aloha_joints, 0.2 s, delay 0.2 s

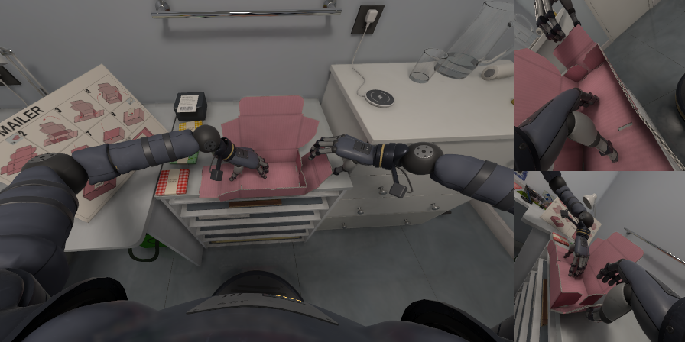R joints 66 73 -87 114 -43 22 111, 472 -169 906, 21 44 -87, 37 79 48, 61, tips 14 8 125, 21 84 125, 4 84 125, -12 85 122, -27 87 110. L joints 63 39 -83 101 78 -48 -22, 486 56 796, 5 1 -100, -20 98 0, 96, tips 16 12 123, 21 -104 125, 3 -107 125, -12 -107 121, -28 -103 103. Torso joints 655. Base. Camera 120 4 1355, 57 3 -82, 6 -100 0
[1.094, 0.689, -1.451, 1.760, 1.360, -0.834, -0.392, 1.00, 0.016, 0.012, 0.123, 0.021, -0.104, 0.125, 0.003, -0.107, 0.125, -0.012, -0.107, 0.121, -0.028, -0.103, 0.103, 1.158, 1.270, -1.516, 1.997, -0.748, 0.387, 1.939, 0.64, 0.014, 0.008, 0.125, 0.021, 0.084, 0.125, 0.004, 0.084, 0.125, -0.012, 0.085, 0.122, -0.027, 0.087, 0.110, 0.655, 0.000, 0.000, 0.000]

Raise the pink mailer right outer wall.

[1.097, 0.671, -1.469, 1.736, 1.356, -0.864, -0.387, 1.00, 0.015, 0.012, 0.123, 0.021, -0.106, 0.124, 0.005, -0.100, 0.128, -0.012, -0.107, 0.122, -0.028, -0.104, 0.102, 1.500, 1.141, -1.842, 2.087, -1.209, 0.232, 2.535, 0.60, 0.014, 0.012, 0.125, 0.021, 0.085, 0.125, 0.004, 0.085, 0.125, -0.012, 0.085, 0.122, -0.027, 0.087, 0.110, 0.654, 0.000, 0.000, 0.000]
